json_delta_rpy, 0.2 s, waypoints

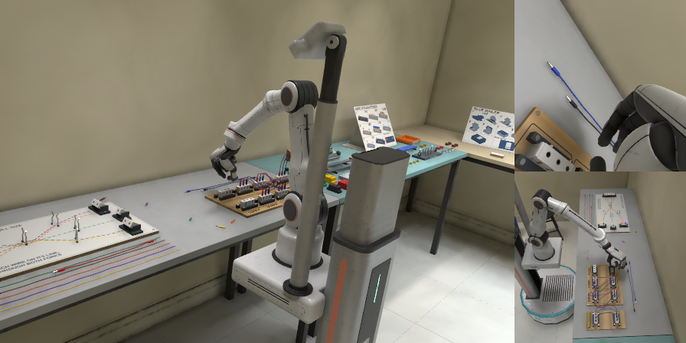R 626 -232 80, -6 -43 -90, 99 -11 -1, 6, tips 24 47 155, 25 87 157, 9 61 105, -14 57 94, -30 55 84. Base. Camera -766 1263 785, 61 -73 -31, -74 -66 12

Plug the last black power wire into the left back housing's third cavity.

{"arm": {"position": {"x": 18.6, "y": 1.3, "z": -3.5}, "rotation": {"roll": 5.7, "pitch": -0.9, "yaw": 0.3}, "grip": 0.05, "thumb": {"thumb_x": -0.5, "thumb_y": -0.7, "thumb_z": -0.1}, "index": {"index_x": -0.1, "index_y": -0.4, "index_z": -0.2}, "middle": {"middle_x": -0.1, "middle_y": 0.2, "middle_z": 0.4}, "ring": {"ring_x": -0.1, "ring_y": 0.5, "ring_z": -0.4}, "little": {"little_x": -0.5, "little_y": 0.8, "little_z": -0.6}}}
